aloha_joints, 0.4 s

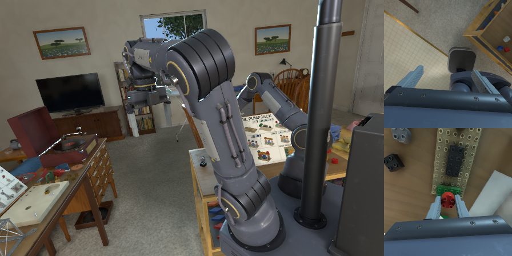R joints 3 53 -13 77 -13 47 3, 563 -292 77, 0 0 -100, -8 -100 0, 30. L joints -1 -3 9 88 -19 98 8, 352 272 463, 0 0 -100, 0 -100 0, 110. Torso joints 577. Base. Camera -222 552 661, 75 -57 -33, -63 -77 -11
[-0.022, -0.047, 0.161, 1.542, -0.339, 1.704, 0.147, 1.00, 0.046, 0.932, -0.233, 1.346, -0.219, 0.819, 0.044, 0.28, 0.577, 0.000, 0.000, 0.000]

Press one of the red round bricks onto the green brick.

[-0.022, -0.046, 0.161, 1.541, -0.339, 1.704, 0.147, 1.00, 0.047, 0.934, -0.234, 1.346, -0.219, 0.818, 0.044, 0.00, 0.577, 0.000, 0.000, 0.000]
